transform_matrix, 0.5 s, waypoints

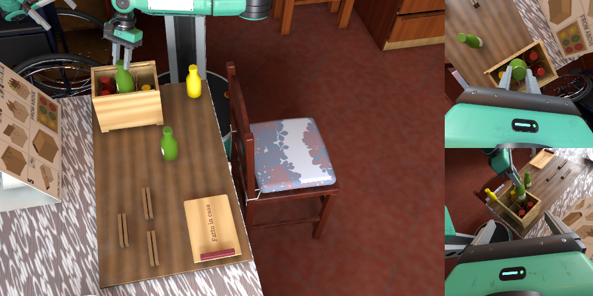R 427 -343 377, 35 68 -64, 88 -48 -2, 110. L 534 -151 283, 28 -16 -95, -48 -88 0, 30. Base. Camera 1630 157 1281, -61 1 -79, -1 100 2
right matrix: 0.317 0.880 0.354 0.427 0.560 -0.475 0.679 -0.343 0.765 -0.017 -0.644 0.377; gripper: 0.110
left matrix: 0.832 -0.479 0.280 0.534 -0.453 -0.878 -0.157 -0.151 0.321 0.003 -0.947 0.283; gripper: 0.030
base: 0.000 0.000 0.000

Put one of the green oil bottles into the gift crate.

right matrix: 0.317 0.880 0.355 0.426 0.561 -0.475 0.678 -0.343 0.765 -0.016 -0.644 0.377
left matrix: 0.834 -0.480 0.273 0.533 -0.452 -0.877 -0.161 -0.151 0.317 0.010 -0.948 0.198; gripper: 0.001
